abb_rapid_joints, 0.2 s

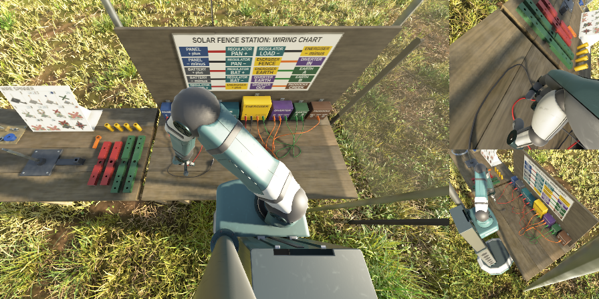R joints -58 46 118 -5 -23, 298 385 95, 8 -32 -94, 20 93 -30, 26, tips 16 18 107, 16 75 108, 7 44 74. Torso joints 786. Base. Head 0 64. Camera 2 173 896, 44 0 -90, 0 -100 0
MoveAbsJ [-58.3,46.0,118.0,-4.9,-23.5], vmax, fine, tool0;
g_MoveTo 25.9;
Set_thumb [16.3,18.4,106.9];
Set_index [16.5,74.9,107.6];
Set_middle [6.5,43.7,73.8];
Set_torso [785.7];
Set_base [0.0,0.0,0.0];
Set_head [0.1,63.9];

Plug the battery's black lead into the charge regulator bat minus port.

MoveAbsJ [-58.4,47.2,112.2,10.1,-44.9], vmax, fine, tool0;
g_MoveTo 24.1;
Set_thumb [16.3,20.2,106.1];
Set_index [16.3,73.6,107.4];
Set_middle [6.5,43.7,73.4];
Set_base [-0.1,0.0,0.0];
